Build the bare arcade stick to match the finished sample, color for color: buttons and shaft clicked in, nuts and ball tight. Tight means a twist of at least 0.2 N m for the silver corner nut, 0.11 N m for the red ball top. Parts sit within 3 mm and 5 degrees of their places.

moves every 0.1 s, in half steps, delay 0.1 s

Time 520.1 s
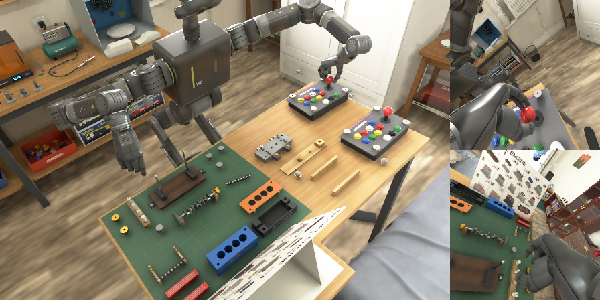C545 R415685421500600500537500407019t514523624i515571626m506543574r490541566l478539560e341667477 L595708557499600500569500428031t514477624i524431625m506431626r490458556l478459551e577648603

Lt500504500i500496500m500496500
Li500496500m500496500r500500503l500500503
Lt501502500r500501504l500501503
Lt501500500r500501507l501502506
Ll500501503
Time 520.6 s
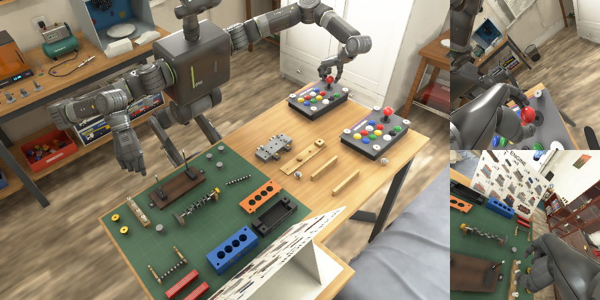C545 R415685421500600500537500407019t514523624i515571626m506543574r490541566l478539560e341667477 L595708557499600500570500428039t515481624i524427625m506426626r490459559l478459553e577648603

Lr500500504l500500503
Lr500500502l500500502
L499500502500468500500r500500502
L499500502500424500500e496504524
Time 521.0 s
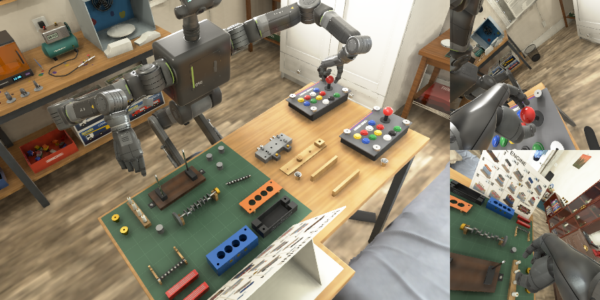C545 R415685421500600500537500407019t514523624i515571626m506543574r490541566l478539560e341667477 L595708557499600500570500428039t515480624i524426625m506426626r490460565l478460557e577648603

L501500503500394500500l501500501
L501498503498386499500
L501498503498384499500
L499498502498386499500l500500501
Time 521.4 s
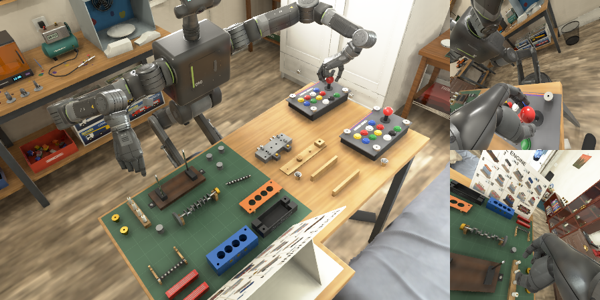C545 R415685421500600500537500407019t514523624i515571626m506543574r490541566l478539560e341667477 L595708557500600500599500484039t515480624i524426625m506426626r490460566l479461559e576651610

L500498500499384502500
L500498500499384502500
L499496502498386499500
L497498501498386499500
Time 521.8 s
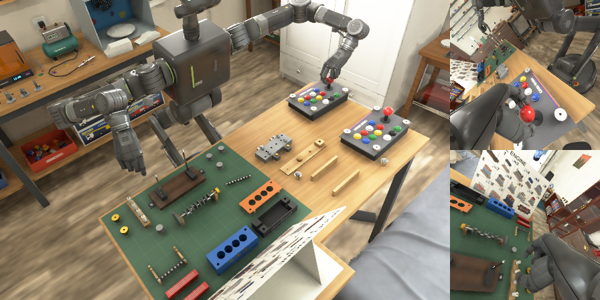C545 R415685422500600500537500407019t514523624i515571626m506543574r490541566l478539560e341667477 L595708557500600501580500560039t515480624i524426625m506426626r490460566l479461560e570659628

L498496499498386499500
L500498500498388499500
L498498499498392499500
L498498499498398499500
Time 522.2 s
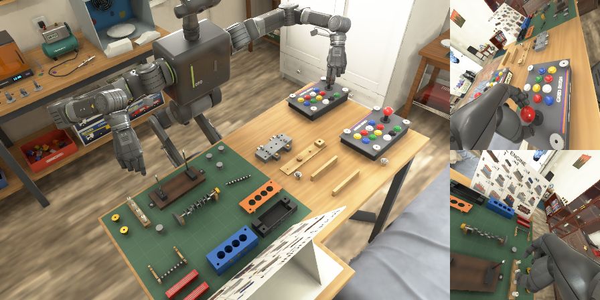C545 R415685422500600500537500407019t514523624i515571626m506543574r490541566l478539560e341667477 L595708557500600501512499599039t515480624i524426625m506426626r490460566l479461560e560670644

L499496497500400500500e479520517
L499498497500400500500
L502498497500400500500
L501500498500396500500
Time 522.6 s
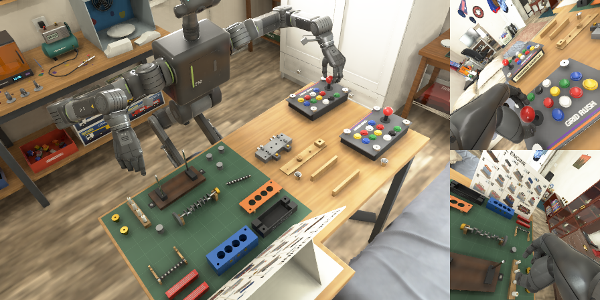C545 R415685422500600500537500407019t514523624i515571626m506543574r490541566l478539560e341667477 L595708557500600501445499583039t515480624i524426625m506426626r490460566l479461560e555674649

L501500498500396500500
L501500498500392500500
L501500498503388499500
L501500498503386499500
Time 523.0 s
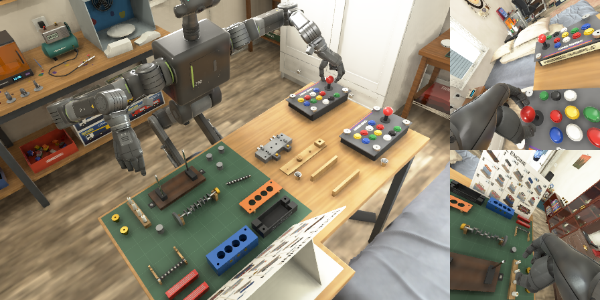C545 R415685422500600500537500407019t514523624i515571626m506543574r490541566l478539560e341667477 L595708557500600500403500525039t515480624i524426625m506426626r490460566l479461560e562668642

Re502500501 L501500498503386499500e554442397
L503498499502418501500
L502496501503462499500
hold
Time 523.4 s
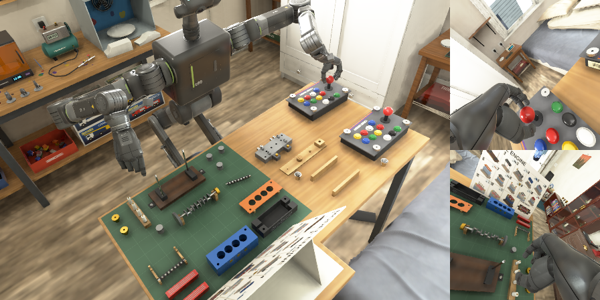C545 R415685421500600500537500407019t514523624i515571626m506543574r490541566l478539560e341667477 L595708557501600499411500455039t515480624i524426625m506426626r490460566l479461560e572658625

hold
hold
hold
hold
L501502498
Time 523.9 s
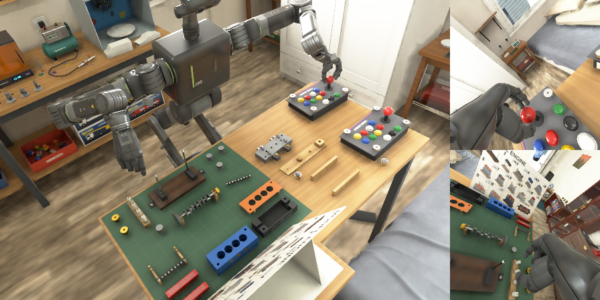C545 R415685422500600500537500407019t514523624i515571626m506543574r490541566l478539560e341667477 L595708557500600500413500451039t515480624i524426625m506426626r490460566l479461560e572657623

hold
hold
hold
Lt500495500i500505500m500505500
Lm500506500
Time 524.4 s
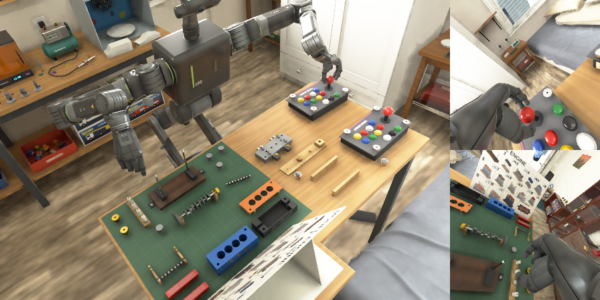C545 R415685422500600500537500407019t514523624i515571626m506543574r490541566l478539560e341667477 L595708557500600500413500451039t515480624i524426625m506426626r490460566l479461560e572657623

Lt500495500i500505500m500506500
Lt500501500i500505500m500506499
Lt500501500i500503500m500501499
Lt500494499m500503499l500500499
Lt501487497i499503499m500505498r500500497l500500498
Lt501483496i499506498m500508497l501500497
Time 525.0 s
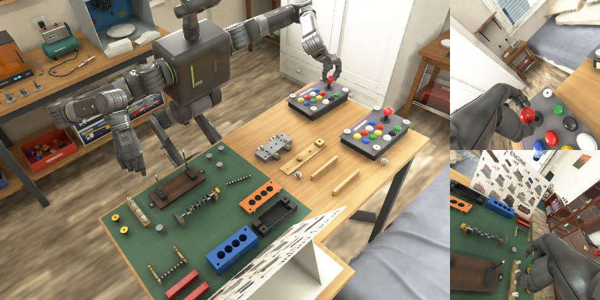C545 R415685422500600500537500407019t514523624i515571626m506543574r490541566l478539560e341667477 L595708557500600500413500451031t515478625i524432626m506432626r490460566l478461559e572657623

L500500500499516502500t501485496r500500497
L502500501499558502500i499507498m500509497r500500497l501499498
L501498503500594500500t501486497r500500497l501500498
L499498502500614500500r500500497l500500498
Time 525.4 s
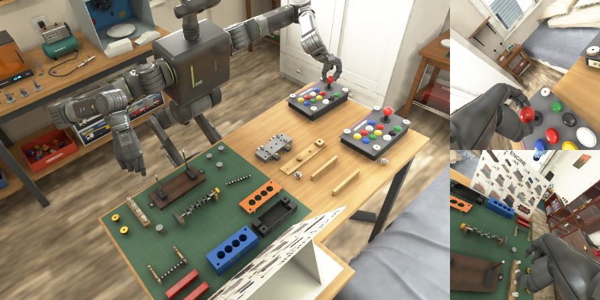C545 R415685421500600500537500407019t514523624i515571626m506543574r490541566l478539560e341667477 L595708557499600500406499466028t515475624i524433625m506432625r490460562l479460556e571659627

L500498500500614500500
L500498500498610499500m499508498r500499497l500500498e439560574
L500498500498606499500
L500498500498604499500r500499498l500499498
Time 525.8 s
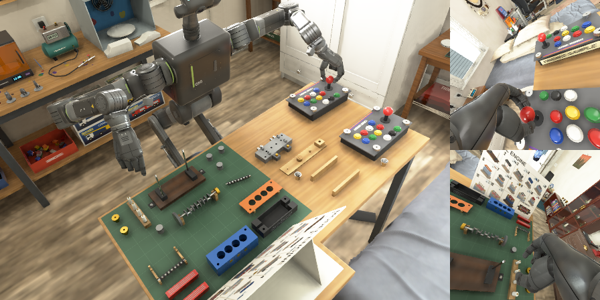C545 R415685422500600500537500407019t514523624i515571626m506543574r490541566l478539560e341667477 L595708557500600501409499542028t516475624i524432625m506432625r490460559l479460554e560670644

L500498500497602501500e479522517
L500498500499602502500r499499499l500499499
L500500500499600502500
L500500500499602502500
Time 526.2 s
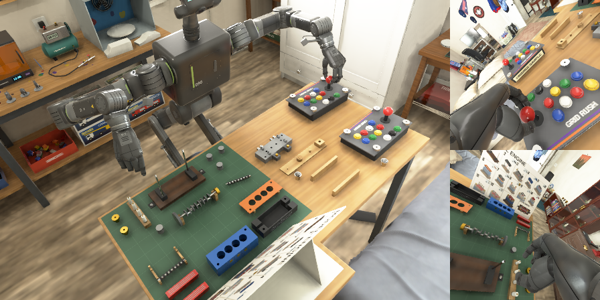C545 R415685422500600500537500407019t514523624i515571626m506543574r490541566l478539560e341667477 L595708557501600501459499591028t516475624i524432625m506432626r490458557l478459552e555675649

L502498501499606502500t499486496r500499499l500499499
L502500501500610500500
L500500500500614500500
L500498500502614501500e554444416
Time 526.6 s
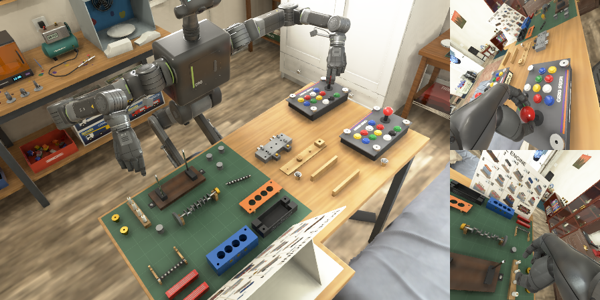C545 R415685422500600500537500407019t514523624i515571626m506543574r490541566l478539560e341667477 L595708557501600500532500595028t516475624i524432625m506432626r490457556l478458551e562668642

Re499506497 L502498501502616501500
L502498501502616501500e543450399
L500498500502616501500
L500498500503616499500t498487497e528462403
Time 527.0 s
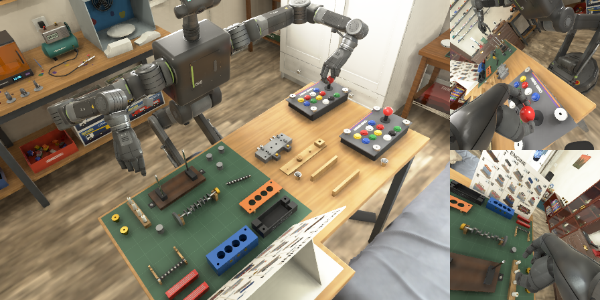C545 R415685422500600500537500407019t514523624i515571626m506543574r490541566l478539560e341668477 L595708557501600499590500543028t516475624i524432625m506432626r490457556l478458551e572658624

L500498500503616499500
L502498501503616499500
L500498500503616499500e505474441
L500498500503596499500e501468460
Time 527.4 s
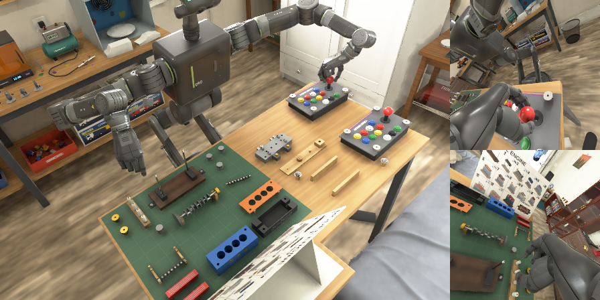C545 R415685421500600500537500407019t514523624i515571626m506543574r490541566l478539560e341668477 L595708557500600498593499464028t515475624i524432625m506432626r490457556l478458551e576653608

L500496500503554499500
hold
hold
hold
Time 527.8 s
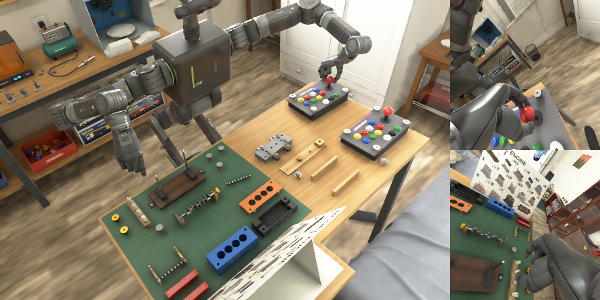C545 R415685421500600500537500407019t514523624i515571626m506543574r490541566l478539560e342668477 L595708557499600499570500428028t515475624i524432625m506432626r490457556l478458551e577649603

hold
hold
L499496502
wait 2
Lt500488498i499505499m500506498
Lt500496499i500502499m500502499
Lt500501500i500499500m500499500
Lt500501500i500499500m500499500
Lt500501500i500498500m500498500
Lt500502500i500498500m500498500
Lt500504500i500496500m500496500
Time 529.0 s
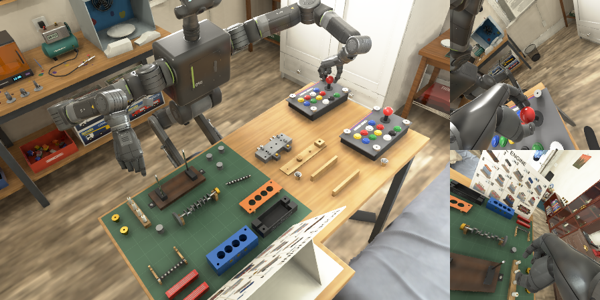C545 R415685421500600500537500407019t514523624i515571626m506543574r490541566l478539560e341668477 L595708557500600500570500428032t515478624i524430625m506430626r490457556l478458551e577649603

Li500497500m500497500
Lt500501500m500497500r500500503l501502502
Li500499500m500499499r500501504l500501503
Lr500502507l501502505
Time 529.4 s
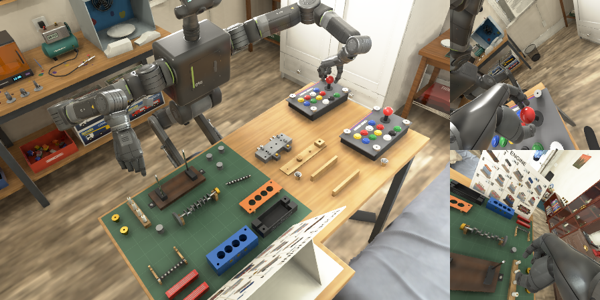C545 R415685421500600500537500407019t514523624i515571626m506543574r490541566l478539560e341668477 L595708557500600500570500428039t515481624i524427625m506426626r490458558l478459552e577649603

Lm501500500r500501504l500501503
L500498500500496500500r500499503
L500500500500460500500r500500502l500500502e498502511
L500500500500418500500r500500502
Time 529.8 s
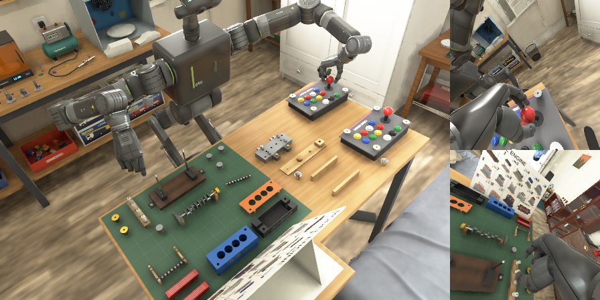C545 R415685421500600500537500407019t514523624i515571626m506543574r490541566l478539560e341668477 L595708557500600500572500431039t515480624i524427625m507426626r490458563l478460556e577649603

L501498503500390500500e495514544
L501498503500386500500r500501501l501500502
L501498503498386499500r500501501
L499498502498384499500r500501501
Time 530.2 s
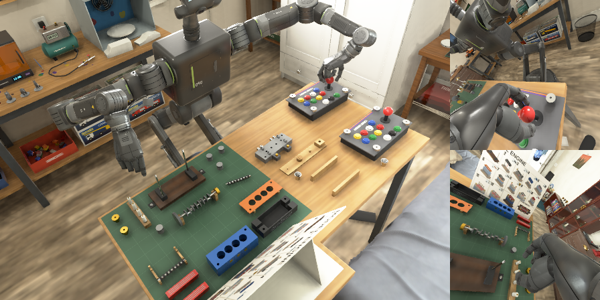C545 R416685422500600500537500407019t514523624i515571626m506543574r490541566l478539560e341668477 L595708557500600500600500497039t515480624i524427625m507426626r490459565l479461559e576651611

L499498502497384501500
L499498502497386501500
L499498502498384499500
L498498499498386499500
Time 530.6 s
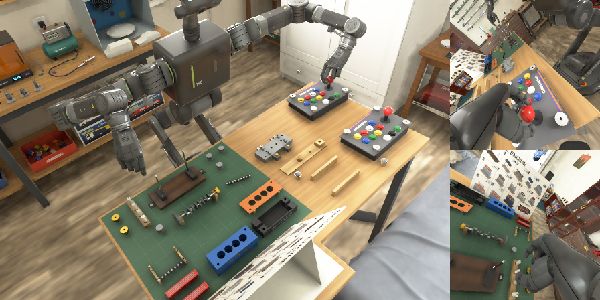C545 R415685422500600500537500407019t514523624i515571626m506543574r490541566l478539560e341668477 L595708557500600500570499571039t515480624i524427625m507426626r490460566l479460559e570660629

L498498499498388499500
L498498499498390499500
L498498499498394499500e455546547
L499498497498398499500
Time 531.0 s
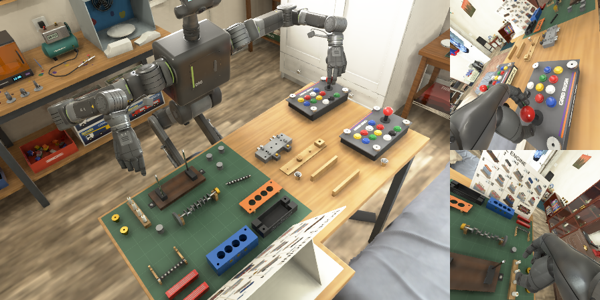C545 R415685422500600500537500407019t514523624i515571626m506543574r490541566l478539560e341668477 L595708557501600501499499600039t515480624i524427625m507426626r490460566l479460559e559671645

L499496497497400501500
L501498498499400502500e495504504
L501498498500398500500
L501500498500396500500
